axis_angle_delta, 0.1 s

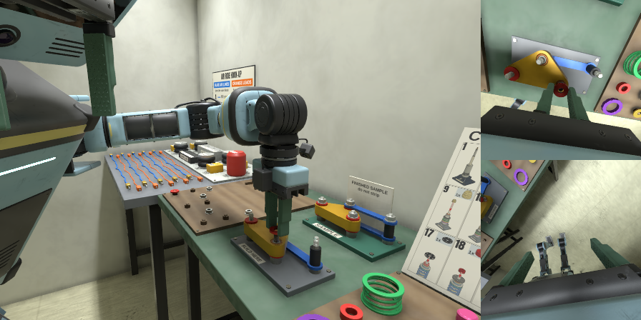R 398 -169 311, 0 0 -100, 0 -100 0, 110. L 578 129 78, 0 0 -100, 56 -83 0, 27. Base. Camera 558 -380 317, -9 97 -22, 100 9 -1

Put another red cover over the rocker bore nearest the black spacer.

right position: 0.0 0.0 0.0
left position: -0.1 0.0 -1.0; rotation: -0.27 -0.93 -0.24 0.1; gripper: 0.0
base: 0.0 0.0 0.0
